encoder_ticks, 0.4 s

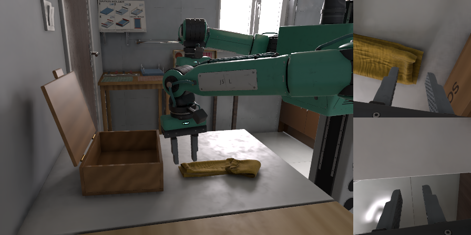R joints 101 30 -91 105 -80 92 -14, 539 -82 169, 0 -1 -100, 100 -1 0, 30. L joints 92 32 -100 84 95 -84 139, 653 167 46, -6 1 -100, 100 -6 -6, 40. Torso joints 518. Base. Camera 866 763 361, -29 -91 -30, -95 30 1
3196,2390,1012,3243,1139,3097,1886,30,3100,2408,912,3006,3134,1092,3624,40,518,0,0,2048

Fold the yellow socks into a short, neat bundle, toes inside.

3196,2390,1012,3243,1139,3097,1886,30,3067,2406,906,3002,3106,1123,3620,40,518,0,0,2048
